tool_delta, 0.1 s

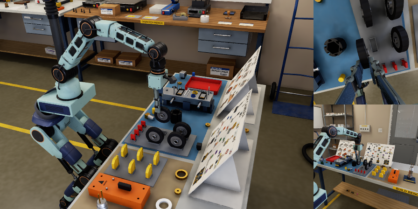R -11 720 1178, -1 100 1, -37 0 -93, 18. Base. Camera 848, -1 51 86, 100 3 0

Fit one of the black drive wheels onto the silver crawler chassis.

R494453479500500500482
